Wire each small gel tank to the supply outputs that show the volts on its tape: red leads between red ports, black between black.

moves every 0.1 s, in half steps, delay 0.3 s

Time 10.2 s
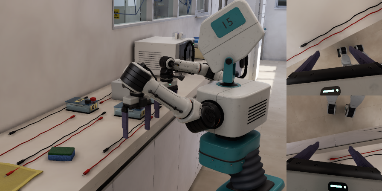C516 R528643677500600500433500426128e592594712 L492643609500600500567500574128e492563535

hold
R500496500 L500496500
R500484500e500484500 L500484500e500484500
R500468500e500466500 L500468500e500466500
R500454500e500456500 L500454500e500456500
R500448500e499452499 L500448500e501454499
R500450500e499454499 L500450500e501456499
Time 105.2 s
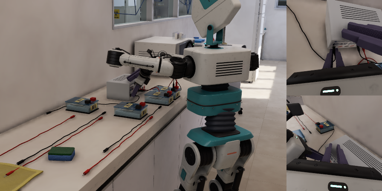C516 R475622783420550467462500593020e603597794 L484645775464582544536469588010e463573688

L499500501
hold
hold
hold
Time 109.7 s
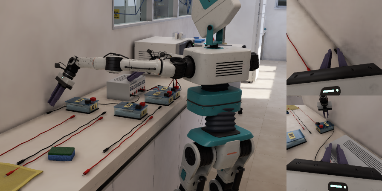C516 R475622783420550467462500593020e603597794 L371641708448583480444485581022e463577672

L497506500503492503497
L496512501505484506500
L493520501505476509500
L490524501506472510500
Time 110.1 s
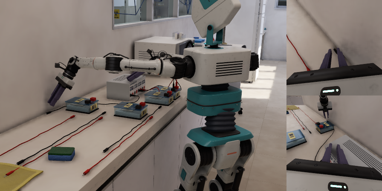C516 R475622783420550467462500593020e603597794 L371641708448583480443484581022e463577672

L491522502509474510500
L494522502507478507500
L493526504504488504500
L493532507
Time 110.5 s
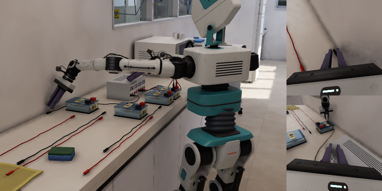C516 R475622783420550467462500593020e603597794 L370645708446580474431476568019e462578677

L496522504
L500510503
L504502499496502496500
L509502495492504488500
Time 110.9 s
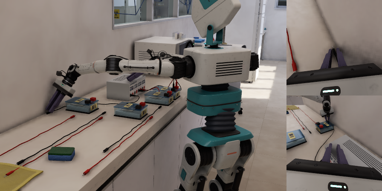C516 R475622783420550467462500593020e603597794 L368651709446579472427472562019e462581682

L510504494490508485500
L515506492487508482500
L515504492488506484500
L512504495489506488500
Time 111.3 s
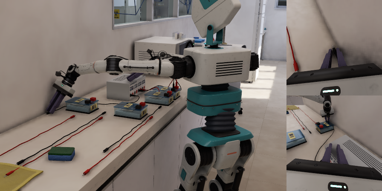C516 R475622783420550467462500593020e603597794 L369652708450581470427479565019e462582684

hold
hold
hold
L501500499500500500481
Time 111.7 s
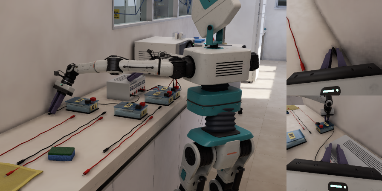C516 R475622783420550467462500593020e603597794 L372653707457583466429492570019e462583689

hold
hold
hold
hold
hold
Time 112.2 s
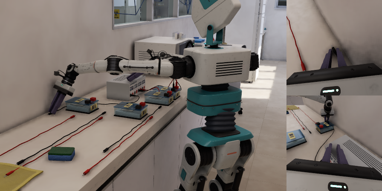C516 R475622783420550467462500593020e603597794 L372653707457583465429492570013e462582689

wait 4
L500482506506498500500
L503460513511494501500e499472493
L513442526518490500500e501466483
L519434542524490500500e500470479
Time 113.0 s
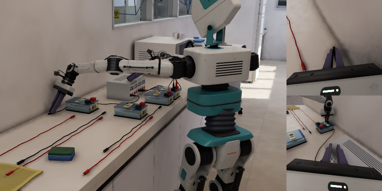C516 R475622783420550467462500593020e603597794 L372653707457583466429492570010e462582689

L526444560529492496500e501474486
L536458575532494491500
L542468583535496488500
L543474585535496488500
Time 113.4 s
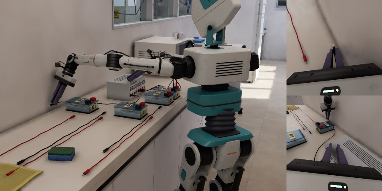C516 R475622783420550467462500593020e603597794 L375640715459588477424481563010e462576685

L543476588535496488500
L544476589535496488500
L544476584533498489500
L543476576533498489500
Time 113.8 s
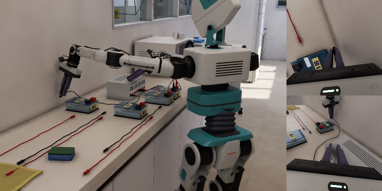C516 R475622783420550467462500593020e603597794 L384633733467594499420473554010e463573684

L543476555533496486500
L544476528532496485500
L541476501532498482500
L538480483530498479500
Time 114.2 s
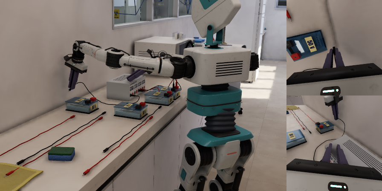C516 R475622783420550467462500593020e603597794 L394627751475594522416467544010e463573682

L538482464528498475500
L538482453527500476500
L539482444527500476500
L541482440527498476500
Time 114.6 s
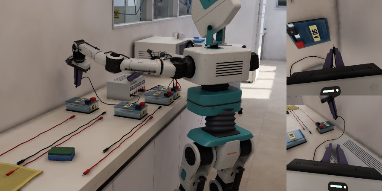C516 R475622783420550467462500593020e603597794 L403622750487589543411470534010e463576670

L539482439527498476500
L538482440527500476500
Re500500500 L538480440527500476500e530532444
L539480441527498476500
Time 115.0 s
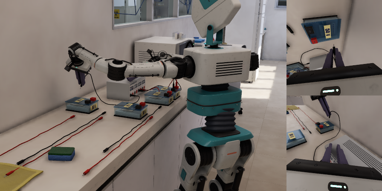C516 R475622783420550467462500593020e603597794 L412618737501579561406480527010e467581652

L539482444527500476500
L535484445524500479500
L525488459519500483500
L519492473513500488500
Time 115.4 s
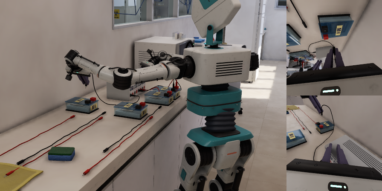C516 R475622783420550467462500593020e603597794 L420614724513563576403492523010e474588639

L509496486
L505498493503500497500
hold
hold
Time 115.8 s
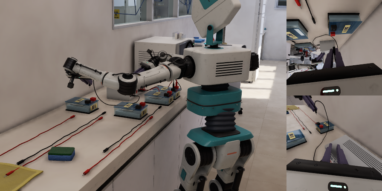C516 R475622783420550467462500593020e603597794 L425611716519551584402500522010e480593632

hold
hold
hold
L493518501496500501500
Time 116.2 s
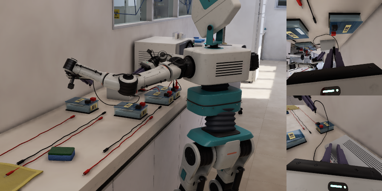C516 R475622783420550467462500593020e603597794 L425611716519550584403500522010e481593631

L486538502494500502500
L481554503493500501500
L483562502493500501500
L489556499e495504507
L494546500e501510501
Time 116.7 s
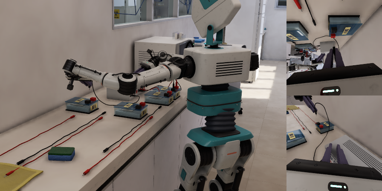C516 R475622783420550467462500593020e603597794 L424615716519552583403500523010e480593632

L499534499
L501528499
L500530497499500501500
L498538494496500501500
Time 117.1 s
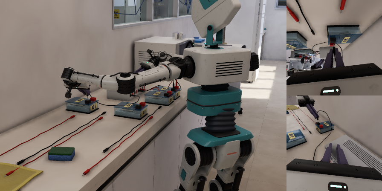C516 R475622783420550467462500593020e603597794 L421627716519555582403500523010e478593634

L498540491492500499500
L496546490489498499500
L498544494
L500532500
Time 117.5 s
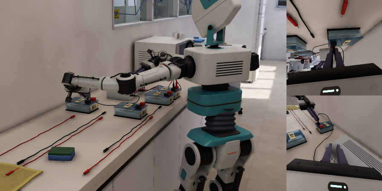C516 R476622783420550467462500593020e603597794 L422631716519553583403499523010e479593633

L500522500492500499500
L500514500
L500508500494500500500
L500504500
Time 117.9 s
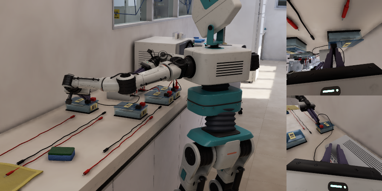C516 R476622783420550467462500593020e603597794 L421633716518554582402499522011e479593633

hold
L500502500
hold
hold
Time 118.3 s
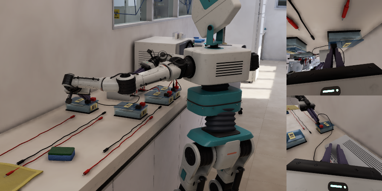C516 R475622783420550467462500593020e603597794 L421633716518555582402500522010e479593633

R501498504 L500502500500502500510
R502494506
R504492510
R504490510
R506488513500502500500
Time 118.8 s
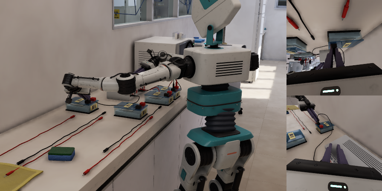C516 R475622783420550467462500593020e603597794 L421633716519555581403500522010e479593633

R508488515
R510490518
R513490518 L499498499
R517492522500502500500 L498486489
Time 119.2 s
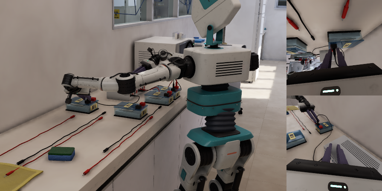C516 R476620786420550468463500593020e604595795 L421634716519555581403500523020e479593633

R520496522 L496476477497500500500
R523498523500502500500 L494480478486504499500
R523500525 L497488487473510500500
R523502525 L498490491467512499500
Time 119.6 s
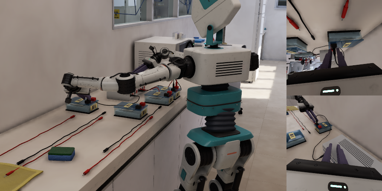C516 R479618790419550469464500593020e607594797 L421632715519555581403500523020e479593633

R523502525500502500500 L499490487465512499500
R524502524 L498488483465512499500
R524502524 L503486482467512499500
R523502525 L511486482467512499500
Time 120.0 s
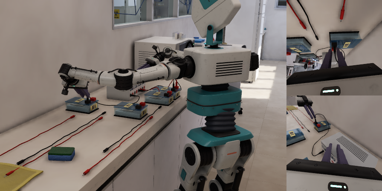C516 R484618795419550469465500594020e612595800 L420629711523568570404504528020e475588638

R524500524500502500500 L518488481469514501500
R524500524 L525490486487526509500
R524502524500502500500 L533492492509542519500
R523502523 L537496494521558527500
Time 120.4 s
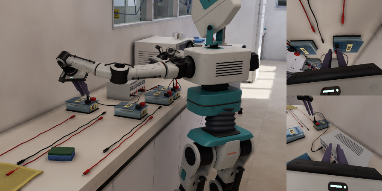C516 R489618801419550470465500594020e616596802 L421626707529583548407513534020e470584646

R523500523 L538498498525570531500
R523500525500502500500 L537500505526576533500e514516480
R523500525 L535502512528578534500e512520484
R524500524 L531504520528578534500
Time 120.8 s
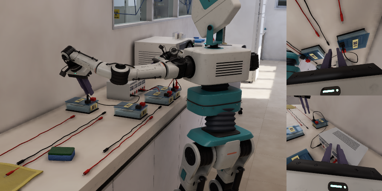C516 R495618806418550472467500594020e621597804 L428624705530587539420500561020e471585643

R523502525500502500500 L527508524528576534500
R523502525 L521510530528576534500
R524500524 L517512531526578536500
R524500524500502500500 L515512535526578536500
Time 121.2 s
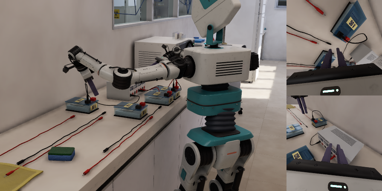C516 R500618812418550472468500595020e625597805 L436624707530587539471469591020e474588639

R523502525 L515512535528576534500
R521502524 L514510533528576534500
R521502524 L512510532528578534500
R521500521500502500500 L511510530528578534500e495500510
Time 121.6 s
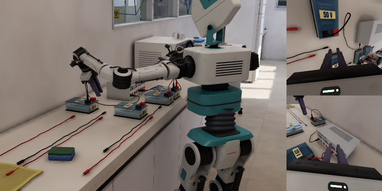C516 R505618817417550474469500595020e629597806 L440627714530587539535452580020e474588639

R519500518 L511510528526576536500e495504510
R515500516 L511508525527576537500
R515500516 L510506523529576536500
R513500515 L507506520528576534500
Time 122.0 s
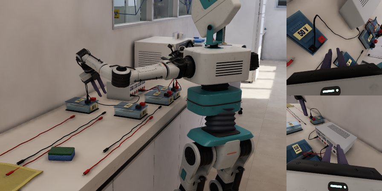C516 R510619822417550474470500595020e632598807 L443630721531586540582455534020e473587641

R511500512499502499500 L506506516525574534500
R508500509 L505506514524564530500
R507500507 L505504512518550524500
L502502506509528513500
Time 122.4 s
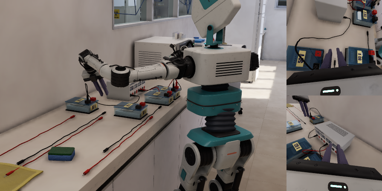C516 R513618826417549475471500596020e634598807 L445631726531586540594479473020e472587643

R501500501
hold
hold
hold
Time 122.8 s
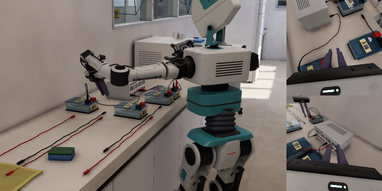C516 R515618827417550475471500596020e635598807 L446632729531587540579500439020e471586644

B500500501
B500500510
B500500527
R497500497 L499500496 B500500544
B500500556
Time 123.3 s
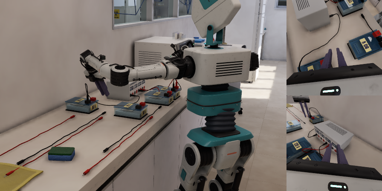C516 R514618827417550475471500596020e635598808 L446632728530587540579500439020e471586644

R497500497 B500500560
L500500500 B500500558
B500500548
B500500533
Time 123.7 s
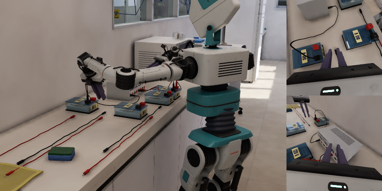C516 R496618813422550463458501591020e621598811 L442632706524587544587500451020e478586629

R503500503501500501500 L500500503 B500500515
R504500504 L500500506
L501500504
hold
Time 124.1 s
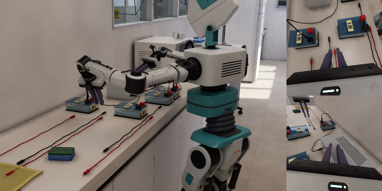C516 R482618799427550453446500584020e603598813 L442632685519586547593500463020e490586611

hold
L500518503
L500536506500502500500
L501554507500504500500
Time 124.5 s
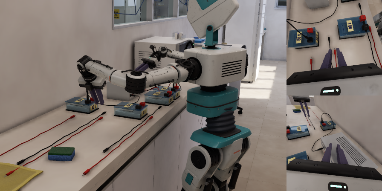C516 R482618800427550454446500584020e604598813 L442632686519587546593500463020e490586611

L502564509500504500500
L501560507
L500550506
L500542503
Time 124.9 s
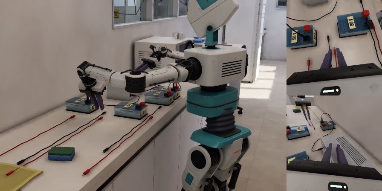C516 R482618800427550454446500584020e604598813 L442641687520587546592500461020e489586611

L500534500
L500518500
hold
hold
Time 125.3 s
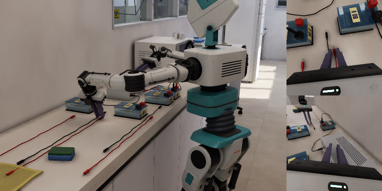C516 R482618799427550454446500584020e603598813 L443652688520587546592500460020e489586612

L500502500500502500480
hold
L500502500500500500500
hold
hold
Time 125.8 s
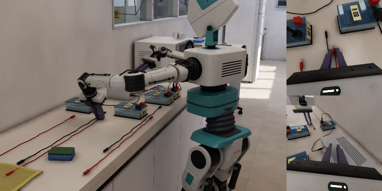C516 R482618799427550454446500584020e603598813 L443653688520587546592500460020e488586612

hold
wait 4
L503490503500494500500
L504478510500488500500
L503464516500482500500
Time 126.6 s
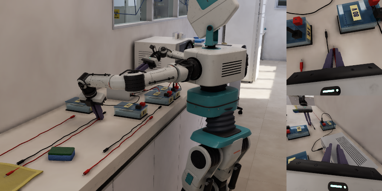C516 R482618799427550454446500584020e603598813 L443653688520586546592500460010e489586612

L504454520500478500500
L506452522500476500500
L507454523500476500500
L506462519501480499500
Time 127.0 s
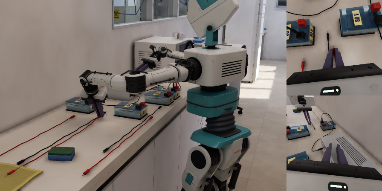C516 R482618799427550454446500584020e603598813 L443649690516587547595500468010e490586611

L505472512501486499500
L502486506
L500494503500498500500
hold
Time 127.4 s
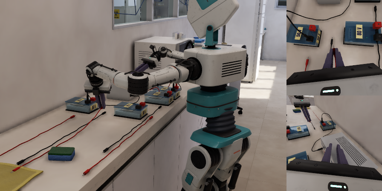C516 R482618800427550454446500584020e603598813 L445639695507587549599500485010e492587608

hold
L507498517501494499500
L516494539502486496500
L523490562502478496500
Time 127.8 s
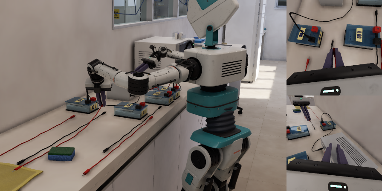C516 R482618799427550454446500584020e603598813 L445637696506587550599500488010e493587608

L528486577503472495500
L533484586506468492500
L535482591506466492500
L538484592506464492500
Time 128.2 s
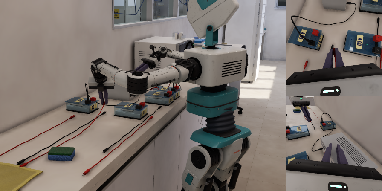C516 R482618799427550454446500584020e603598813 L448636704503586551600498498010e491586610

L540486590506464492500
L544488586506466492500
L550490584505466490500e464470562
L556492579505464490500e463464570
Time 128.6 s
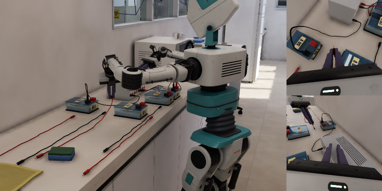C516 R482618799427550454446500584020e603598813 L455632723494584553597492523010e485583617

L561494575506464492500e467462580
L566500572506466492500
L566500572505466490500
L563502575505464490500
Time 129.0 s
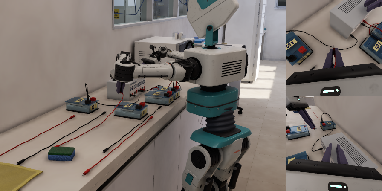C516 R482618799427550454446500584020e603598813 L466630742485583554587486547010e476577630

L557506580506464492500
L552508583506464492500e499478632
L546510585506466492500e512482631
L540512585506468492500e521490623
